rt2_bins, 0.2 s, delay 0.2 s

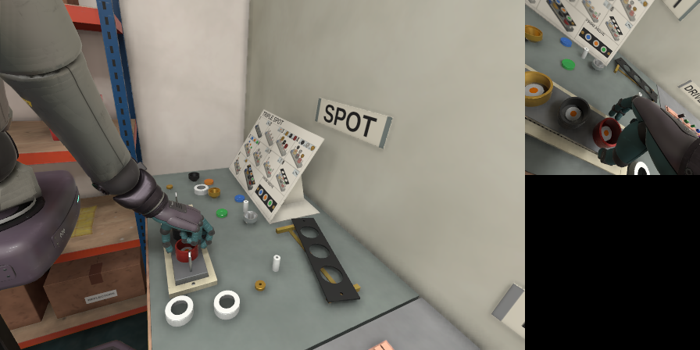R 365 -2 60, 0 1 -100, 100 -4 0, 61, tips 14 8 124, 24 84 125, 6 85 125, -10 40 63, -22 39 57. Base. Camera 320 -479 472, 40 81 -43, 91 -40 7

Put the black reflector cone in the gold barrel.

0 135 152 139 128 126 141 99 128 130 128 128 126 128 128 127 128 128 128 128 129 128 129 128 128 128
